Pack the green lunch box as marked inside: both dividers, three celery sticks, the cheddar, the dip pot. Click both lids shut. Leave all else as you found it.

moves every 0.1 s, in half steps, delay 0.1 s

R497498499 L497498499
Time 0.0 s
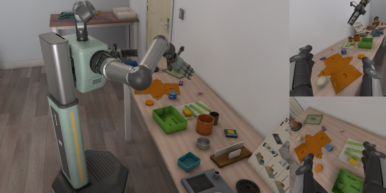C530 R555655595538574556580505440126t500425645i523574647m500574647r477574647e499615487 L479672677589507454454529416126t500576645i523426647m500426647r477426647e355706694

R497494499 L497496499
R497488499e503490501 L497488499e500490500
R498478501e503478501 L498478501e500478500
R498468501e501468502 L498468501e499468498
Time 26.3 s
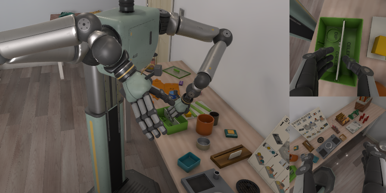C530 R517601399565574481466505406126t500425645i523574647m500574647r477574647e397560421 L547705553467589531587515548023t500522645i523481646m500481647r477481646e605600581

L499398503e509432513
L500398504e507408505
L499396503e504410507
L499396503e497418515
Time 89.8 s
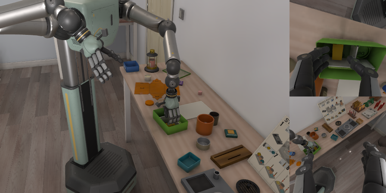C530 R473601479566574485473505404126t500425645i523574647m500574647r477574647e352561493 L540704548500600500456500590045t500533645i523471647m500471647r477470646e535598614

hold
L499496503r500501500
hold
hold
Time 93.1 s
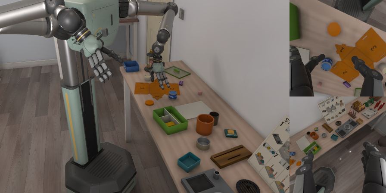C530 R473601479566574485473505404126t500425645i523574647m500574647r477574647e352561493 L523691633501600499445501583070t500545645i523400631m500458646r477401632e542588700

L480500603500496500500r500496496
L480500603500496500500r500497498
L480500603500496500500
L480500603500494500500r500496496
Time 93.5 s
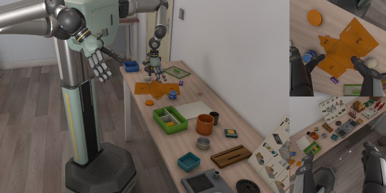C530 R473601479566574485473505404126t500425645i523574647m500574647r477574647e352561492 L520691652501600499443502582069t500545645i523400631m500458646r477400632e528587719

L479500602r500498498
L480500603500496500500
L480500603499496498500e356480566
Re500498500 L480500603501496497500e359482549
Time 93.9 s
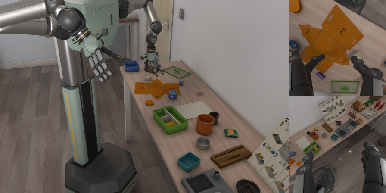C530 R473601479566574485473505404126t500425645i523574647m500574647r477574647e353562492 L515692678501600498440502580069t500544645i523400631m500458646r477397629e493582743

L482512591502496499500e389488529
L485534575500496500500
L491546552
L495542525500498500500
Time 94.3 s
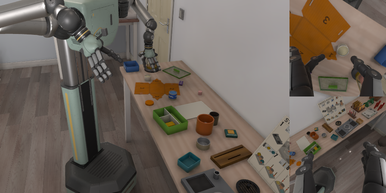C530 R472601479566574485473505404126t500425645i523574647m500574647r477574647e352561492 L511697697501600498437502578069t500544645i523400631m500458646r477397629e476580747

L497528508
L500510500
hold
hold
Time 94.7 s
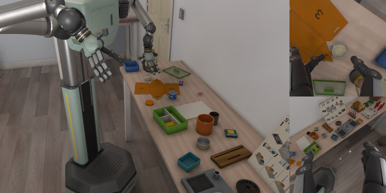C530 R473601479566574485473505404126t500425645i523574647m500574647r477574647e352561492 L511702698501600498437502578069t500544645i523400631m500458646r477397629e477581747

hold
L498500501
L499502503
L498516505
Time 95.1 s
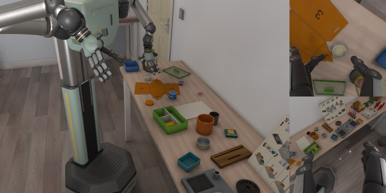C530 R473601479566574485473505404126t500425645i523574647m500574647r477574647e352561492 L511702698501600498437502578069t500544645i523400631m500458646r477397629e477581747

L498532505e536496495
L498540505e554490487
L499544507e556496486
L500536504e543504491
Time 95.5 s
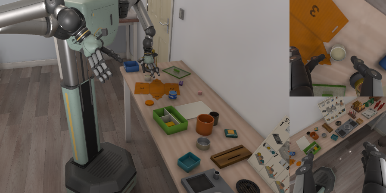C530 R473601479566574485473505404126t500425645i523574647m500574647r477574647e352561492 L510709700501600498437502578069t500544645i523400631m500458646r477397629e484580745

L498528501e533506490
L497514499e522502495
Le505500497
hold
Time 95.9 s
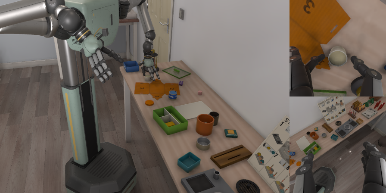C530 R473601479566574485473505404126t500425645i523574647m500574647r477574647e352561492 L510714700501600498437502578069t500544645i523400631m500458646r477397629e492581743

hold
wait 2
L497500499
hold
L497500499
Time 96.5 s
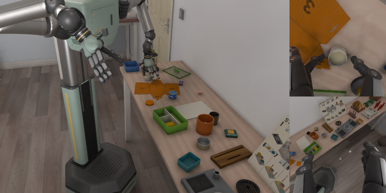C530 R473601479566574485473505404126t500425645i523574647m500574647r477574647e352561492 L510714700501600498437502578069t500544645i523400631m500458646r477397629e492581743

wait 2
Lt500499500i500498498m500502500
Lt500495500m500505500
Lt500492500m500509500
Lt500489500i500497497m500511500
Lt500488500m500512500
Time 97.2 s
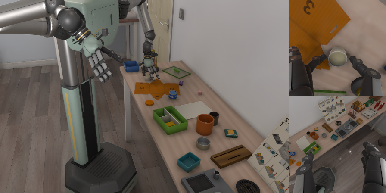C530 R473601479566574485473505404126t500425645i523574647m500574647r477574647e352561492 L510714699501600498437502578059t500540645i523401632m500464647r477397629e492581743

Lt500489500m500505500
Lt500495499m500501500
Lt500498499i500497497m500505499r500501501
Lt500496498i500500499m500512497r500506505
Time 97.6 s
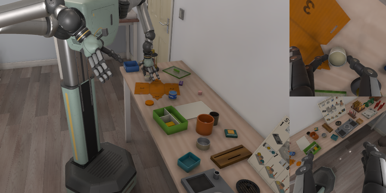C530 R473601479566574485473505404126t500425645i523574647m500574647r477574647e352561492 L510714700501600498437502578047t500532645i523401632m500468647r477397629e492581743

Lt500495499i500504503m500513497
Lt500493499i500506504r500506505
Li500505504r500506505
Li500503502r500506505
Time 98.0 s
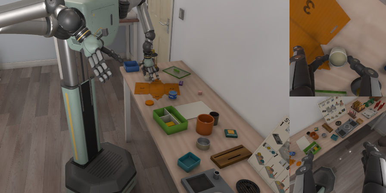C530 R473601479566574485473505404126t500425645i523574647m500574647r477574647e352561492 L510714700501600498437502578044t500533645i523410639m500471646r477404635e492581743

Lr500507505
Lr500507504
L500496500i500502501r500504503
Re500500500 L500480500i500503502r500505503e488488504
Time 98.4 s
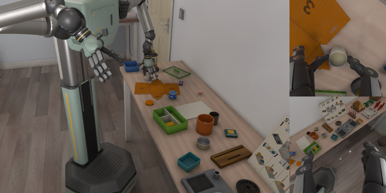C530 R473601479566574485473505404126t500425645i523574647m500574647r477574647e352561492 L510714700501600498437502578044t500533645i523411640m500471646r477412640e492581743

L497458499i500504502r500506503e474476507
L496432497500502500500r500502501
L499414494500504500500i500502501r500502501
L502418474500516500500i500503502r500503501
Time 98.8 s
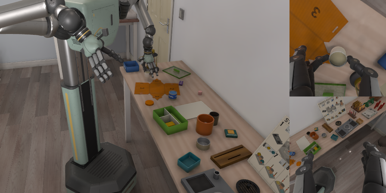C530 R473601479566574485473505404126t500425645i523574647m500574647r477574647e352561492 L510703699501600498438502578044t500533645i523415642m500471646r477416642e486577745

L504438453500528500500
L509462439502534499500
L511486435502536499500i500501500r500504501
L510498434500538500500
